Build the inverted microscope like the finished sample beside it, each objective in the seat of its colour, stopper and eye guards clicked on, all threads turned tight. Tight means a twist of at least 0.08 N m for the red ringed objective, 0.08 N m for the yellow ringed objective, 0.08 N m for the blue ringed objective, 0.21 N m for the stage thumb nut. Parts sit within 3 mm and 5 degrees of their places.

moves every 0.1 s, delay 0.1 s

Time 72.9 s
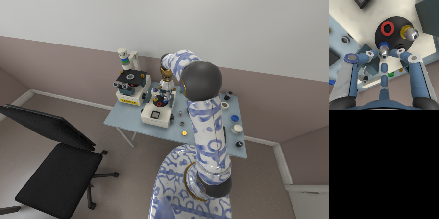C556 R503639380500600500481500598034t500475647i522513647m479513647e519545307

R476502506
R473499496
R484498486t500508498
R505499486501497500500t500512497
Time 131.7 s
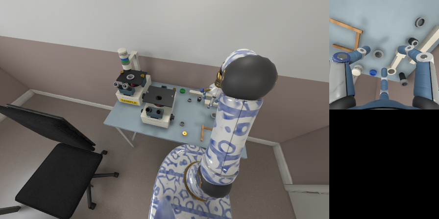C556 R576640365499600500541500591071t500456646i538522646m462522646e541538301

R539521492500511499500
R530527494500508499500
R519532495500506500500
R509532497
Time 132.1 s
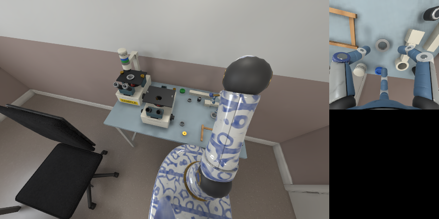C556 R591653361500600500556501583071t500456646i538522646m462522646e548545310

R503527499
R500518500
R500510500
R500505500
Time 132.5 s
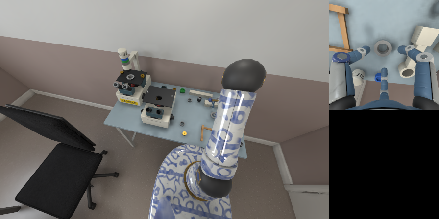C556 R592662361500600500556500583071t500456646i538522646m462522646e550548314

R500502500
R500501500
hold
hold
